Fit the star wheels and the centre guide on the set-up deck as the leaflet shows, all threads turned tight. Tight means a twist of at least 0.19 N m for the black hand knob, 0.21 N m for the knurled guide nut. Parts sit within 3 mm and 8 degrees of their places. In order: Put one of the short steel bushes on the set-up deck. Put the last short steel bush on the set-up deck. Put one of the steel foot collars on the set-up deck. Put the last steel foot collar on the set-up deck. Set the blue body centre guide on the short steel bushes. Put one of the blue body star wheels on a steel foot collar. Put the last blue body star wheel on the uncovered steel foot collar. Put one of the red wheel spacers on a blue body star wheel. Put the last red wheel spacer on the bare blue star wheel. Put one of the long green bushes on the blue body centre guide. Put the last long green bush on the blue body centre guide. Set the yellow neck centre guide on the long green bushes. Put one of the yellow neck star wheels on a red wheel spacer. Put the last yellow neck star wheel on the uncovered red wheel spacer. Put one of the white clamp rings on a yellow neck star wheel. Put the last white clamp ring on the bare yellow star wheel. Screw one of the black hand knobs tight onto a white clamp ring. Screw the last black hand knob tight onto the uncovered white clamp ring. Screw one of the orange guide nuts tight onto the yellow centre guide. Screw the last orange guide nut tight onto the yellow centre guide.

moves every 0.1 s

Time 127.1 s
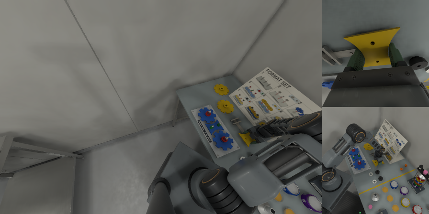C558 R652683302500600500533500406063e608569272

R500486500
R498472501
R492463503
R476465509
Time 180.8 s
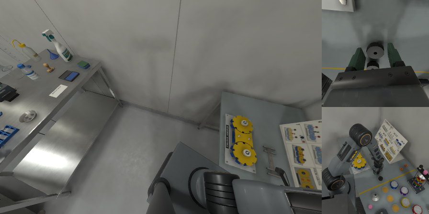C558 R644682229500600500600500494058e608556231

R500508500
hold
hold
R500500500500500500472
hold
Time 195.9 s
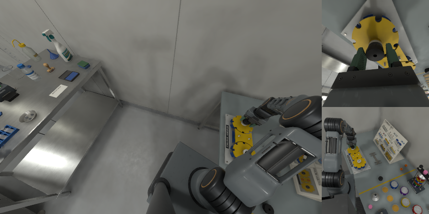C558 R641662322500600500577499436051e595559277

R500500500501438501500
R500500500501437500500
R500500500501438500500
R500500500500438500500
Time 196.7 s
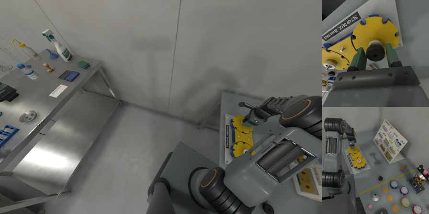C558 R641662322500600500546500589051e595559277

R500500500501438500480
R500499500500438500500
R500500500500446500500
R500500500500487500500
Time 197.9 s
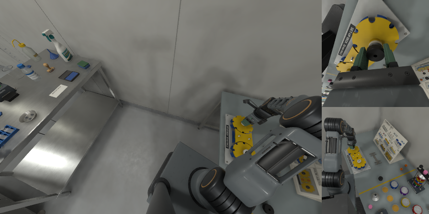C558 R641662322500600500591500541040e595559277

R500499499499562500500
R500499499499562500500
R500499499499562500500
R500499499499562500500
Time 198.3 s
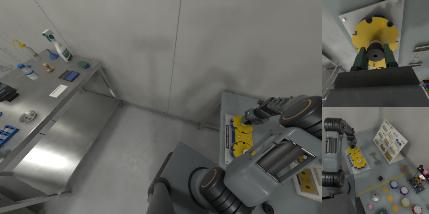C558 R641662322500600500589500454040e595559277

R500499499499563500500
R500499499499562500500
R500499499499563500500
R500499499499563500500
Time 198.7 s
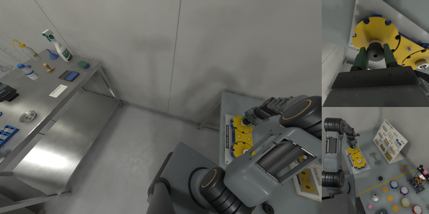C558 R641662322500600500531500405040e595559277

R500499499499562500500
R500499499499562501500
R500499499499562501500
R500499500499563501500
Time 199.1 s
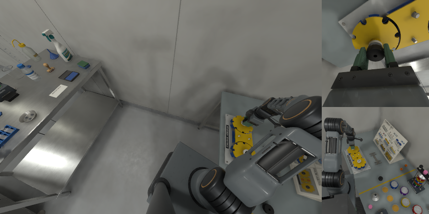C558 R641662322500600500446501416040e595559277

R500499500499562500500
R500499500499562500500
R500499500500563500511
R500499500500563500500
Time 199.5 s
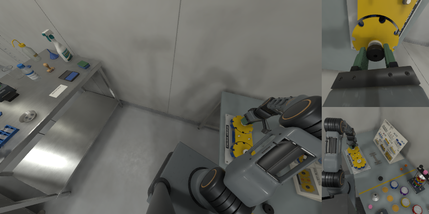C558 R641662322500600500400500501040e595559277

R500499500500554500500
R500499500500513500500
R500499500500468500500
R500500500500443501500
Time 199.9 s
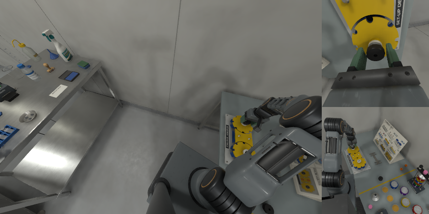C558 R641662322500600500403500523051e595559277

R500500500500438500500
R500500499500438500500
R500500500501437500500
R500500500501438501500
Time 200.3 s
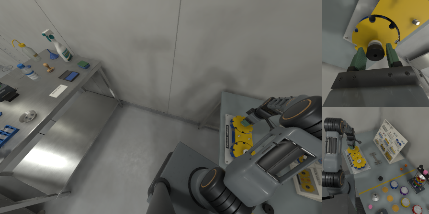C558 R641662322500600500421500438051e595559277

R500500500500438500500
R500500500500438500500
R500500500500437500500
R500500500501437500500
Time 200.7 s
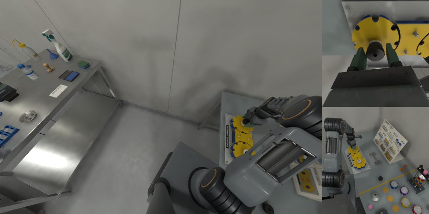C558 R641662322500600500498500400051e595559277

R500500500501438500500
R500500500500438500500
R500500500500437500500
R500500500500438500500
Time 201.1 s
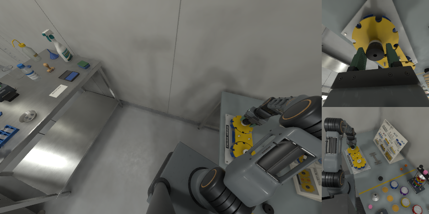C558 R641662322500600500577500436051e595559277

R500500500501438500500
R500500500501438500500
R500500500500438500500
R500500500500438500500
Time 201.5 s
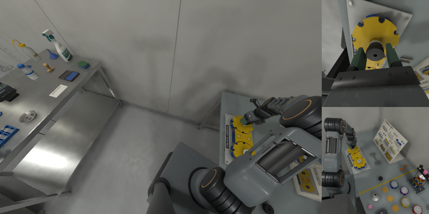C558 R641662322500600500600500508051e595559277

R500500500500438500500
R500500500501437500500
R500500500501437500500
R500500500500437500500
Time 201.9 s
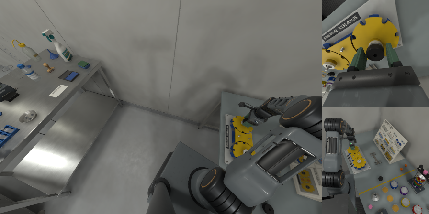C558 R641662322500600500556500583051e595559277

R500500500500438500480
R500500500501438500500
R500500500501442500500
R500499499500462500500
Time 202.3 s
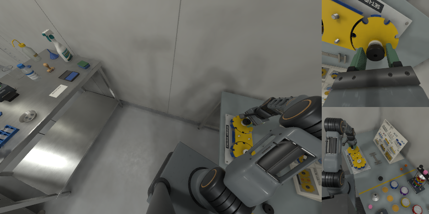C558 R641662322500600500472500596051e595559277

R500499500500485500500
hold
hold
hold
hold
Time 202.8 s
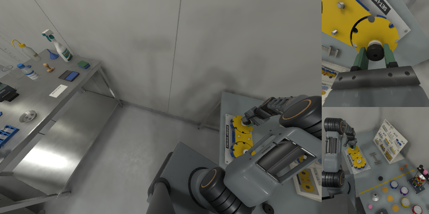C558 R641662322500600500450500587040e595559277

R500500500500525500500
R500500500500550500500
R500500500500561500500
R500500499499562500500
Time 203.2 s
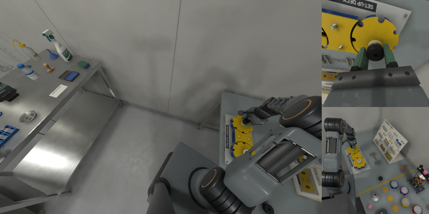C558 R641662322500600500503500600040e595559277

R500500499499563500500
R500500499499563500500
R500500499499562500500
R500500499499562500500
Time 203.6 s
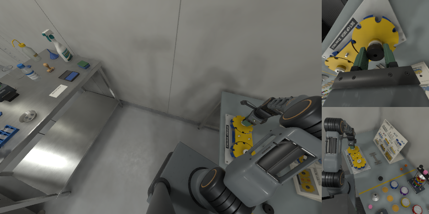C558 R641662322500600501580499560040e595559277

R500500499499562500500
R500499499499562501500
R500499499499562501500
R500499499499562501500
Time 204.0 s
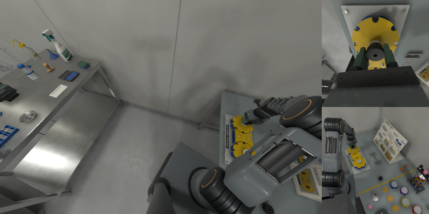C558 R641662322501600501597499475040e595558276

R500499499499563501500
R500499499499563501500
R500499499499562501500
R500499499499562501500
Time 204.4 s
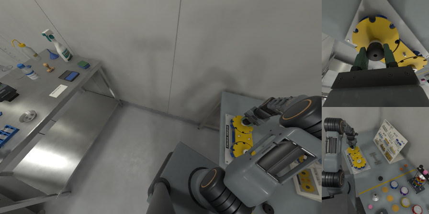C558 R641662322501600500542500409040e595559277

R500499499500563501500
R500499499500563501500
R500499499499562501500
R500499499499562501500
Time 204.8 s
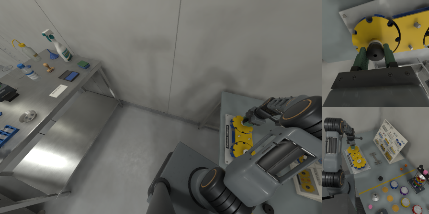C558 R641662321501600500455500411040e595559277

R500499500500562501500
R500499500499563501500
R500499500499562501500
R500499499500562501511
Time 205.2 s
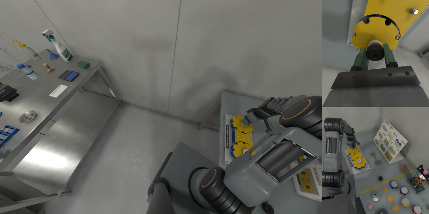C558 R641662322501600500402501479040e595559277

R500499499500563501500
R500499499499554501500
R500499500500513501500
R500500501500468500500
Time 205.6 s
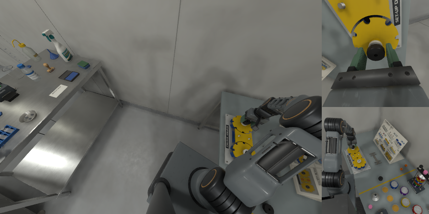C558 R641662322500600500408500540051e595559277

R500500500500443500500
R500500500500438500500
R500500500501437500500
R500500500501438500500
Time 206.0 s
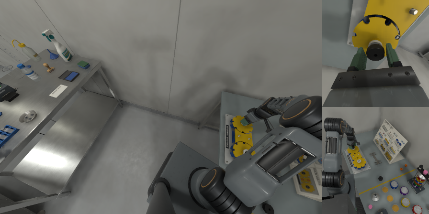C558 R641662322500600500409500458051e595559277

R500500500500438500500
R500500500500437500500
R500500500500437500500
R500500500500438500500
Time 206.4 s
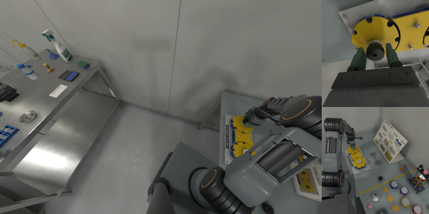C558 R641662322500600500476500403051e595559277

R500500500500438500500
R500500500500437501500
R500500500500437501500
R500500500501438500500
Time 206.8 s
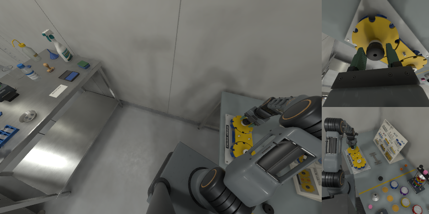C558 R641662322500600500560500420051e595559277

R500500500501438500500
R500499500500437500500
R500500500500438500500
R500500500501437500500
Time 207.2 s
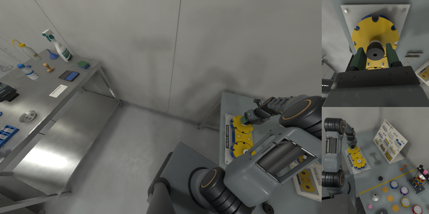C558 R641662322500600500600500497051e595559277

R500500500501438500500
R500500500500438500500
R500500500500438500500
R500500500501438500500
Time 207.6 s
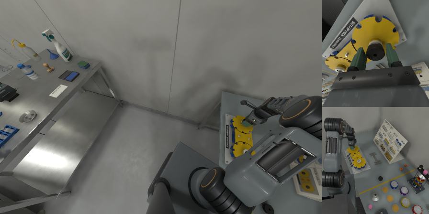C558 R641662322500600500565500576051e595559277

R500500500501438500500
R500500500500438500480
R500500500500437500500
R500500500501446500500
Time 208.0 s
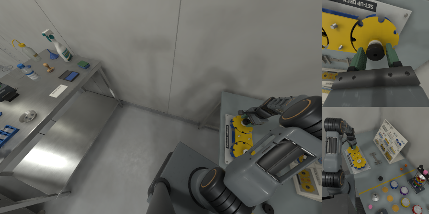C558 R641662322500600500482500598051e595559277

R500500499501487500500
R500499500500532500500
R500499500499556500500
R500499500499562500500
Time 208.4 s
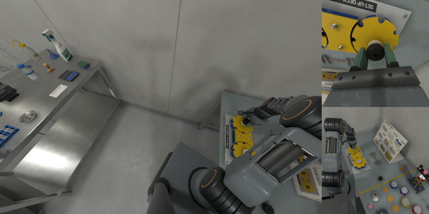C558 R641662322500600500503500600043e595559277

R500499499499563500500
R500499499499562500500
R500499499499562500500
R500499499499561501500
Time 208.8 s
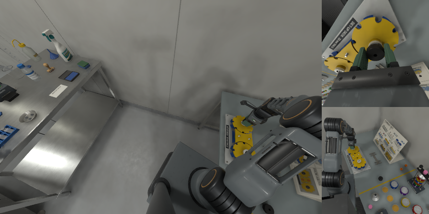C558 R641662322501600501580499560042e595558276

R500499499499562501500
R500499499499562501500
R500499499499562501500
R500499499499562501500
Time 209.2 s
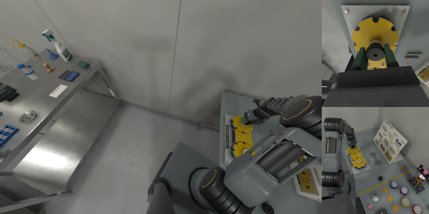C558 R641662322501600500597499476042e595558277

R500499499499562501500
R500499499500561501500
R500499499500562501500
R500499499500562501500
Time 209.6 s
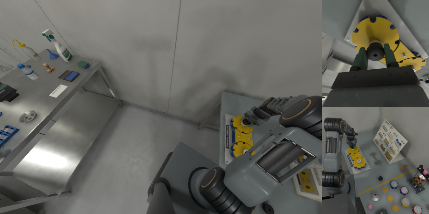C558 R641662321501600500554500416042e595559277

R500499499500562501500
R500499499500563500500
R500499499500562500500
R500499500500562500500
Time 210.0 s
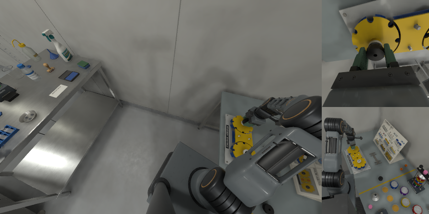C558 R641662321500600500459500409042e595559277

R500499500499563500500
R500499499499560500500
R500499500500540500500
hold
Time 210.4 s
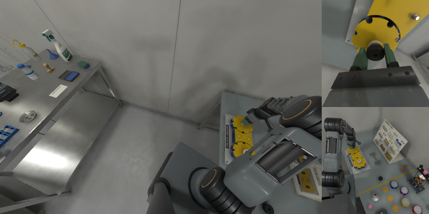C558 R641662321500600500409500458043e595559277

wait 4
R500499501
hold
hold
R500499501500524500500
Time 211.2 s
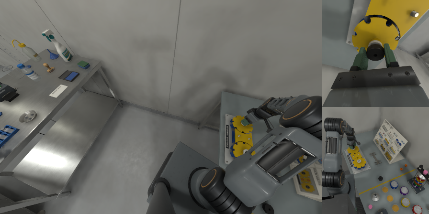C558 R641662322500600500406500465043e595559277

R500499501499542500500
R500499500499534501500
R500499500500515501500
hold
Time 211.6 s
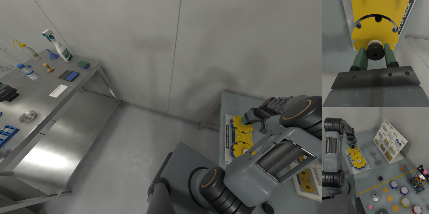C558 R641662322500600500400500503042e595559277

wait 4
R500499499
hold
hold
R500499499500511500500
R500499499499521500500
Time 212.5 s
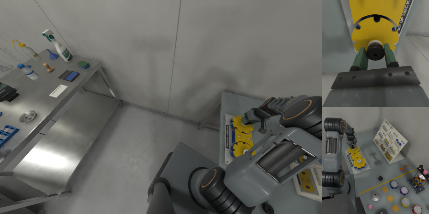C558 R641662321500600500401500512042e595559277

R500499500500518500500
R500499501500507500500
hold
hold
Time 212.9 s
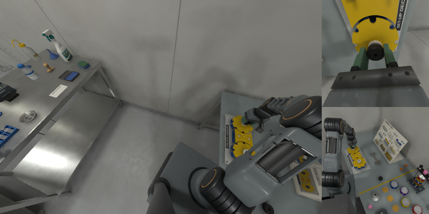C558 R641662321500600500402500522040e595558277

R500499501500521500500
R500499501500538500500
R500500500500532500500
hold
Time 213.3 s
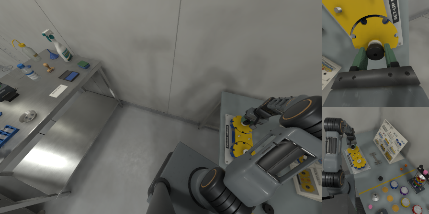C558 R641662322501600500416500554044e594558277

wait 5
R500501500
hold
hold
R500501500500502501510
R500501500500502501509
hold
hold
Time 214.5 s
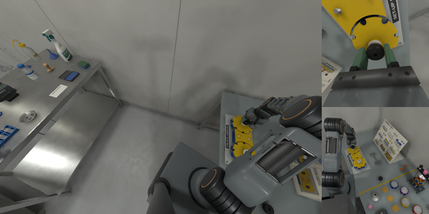C558 R641662322500600500416500555047e595559277

hold
hold
R500494499
R500485499
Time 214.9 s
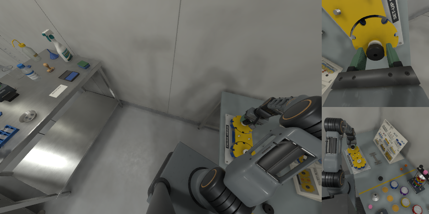C558 R641662321500600500417500556052e594558276

R500481490500494500506
R499486473500483500500
R499493459500468500500
R498499454500455500500
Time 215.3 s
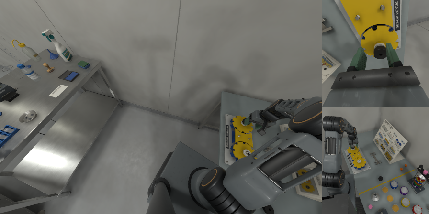C558 R641656314500600500409500542052e592552270

R498503451500448500500
R498506447500446500500
R498506443500446500500
R498507442500446500500
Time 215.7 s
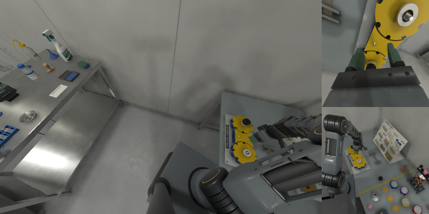C558 R640658290500600500408500461058e591547260

R498507443500446500500
R497507443500446500500
R497506442500446500500
R498506442500447500500
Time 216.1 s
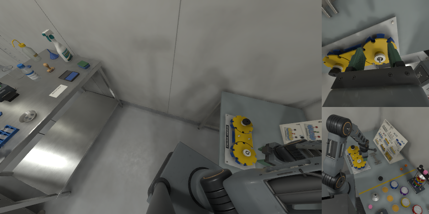C558 R639661269500600501452500412058e591544250

R499507442500447500500
R498507442500446500500
R498507442500446499500
R498507442499446499500
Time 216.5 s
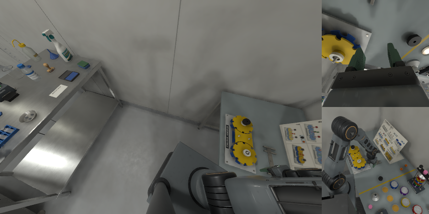C558 R638664242500600501535501406058e592543239

R498507444499446499500
R498508446499445500500
R498508451500449500500
R499509458500457500500
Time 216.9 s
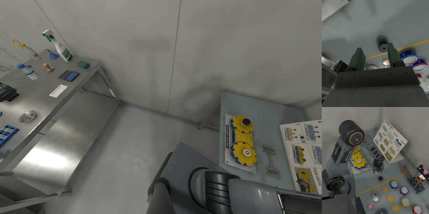C558 R637667221500600501590500456058e594545228

R500510468499470500500
R500511480499486500500
R501509490
hold
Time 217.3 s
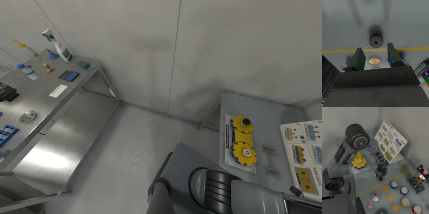C558 R637671211500600500598500481058e597548223

R500501499
hold
hold
hold
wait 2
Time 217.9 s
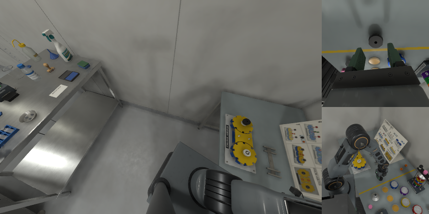C558 R637671211500600500598500481058e597548223

R501508501
R501516501
R501523501
R501524501
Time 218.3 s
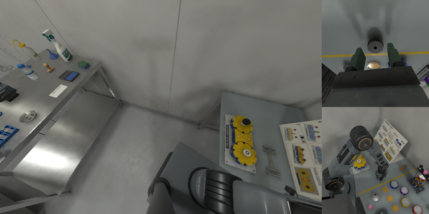C558 R637677211500600500598500481058e601552221

R500521500
R500515500
R499508500
R500503500
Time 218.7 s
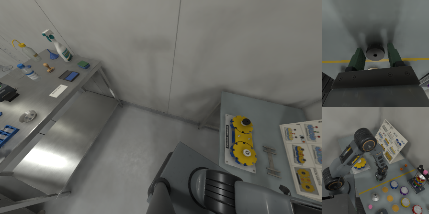C558 R637683211500600500598500481058e606556220

hold
R500500500500500500472
hold
hold
